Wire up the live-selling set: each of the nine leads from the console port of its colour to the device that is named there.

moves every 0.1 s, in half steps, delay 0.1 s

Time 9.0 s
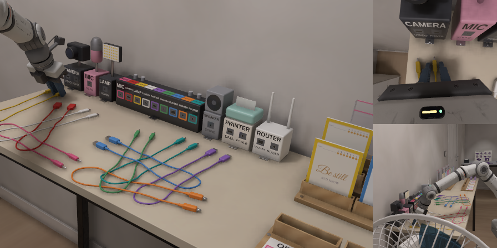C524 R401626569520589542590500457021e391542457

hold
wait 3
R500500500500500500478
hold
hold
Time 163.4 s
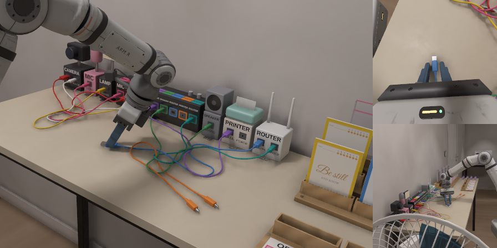C524 R457625486454588506513500599025e427529424

hold
hold
R500502500500500500475
hold
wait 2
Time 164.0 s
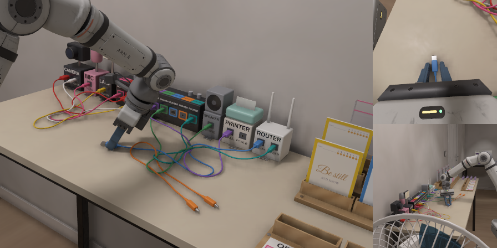C524 R457625486454588506513500599020e427529425

hold
hold
R500496500
R500484500
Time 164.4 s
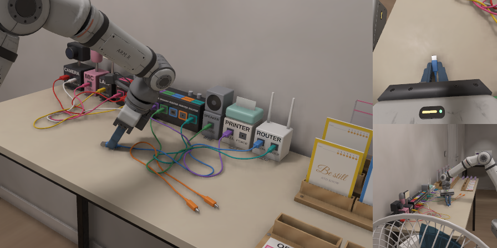C524 R457625486454588506513500599014e427529425

R500464500
R500446500
R500452500
R500474500
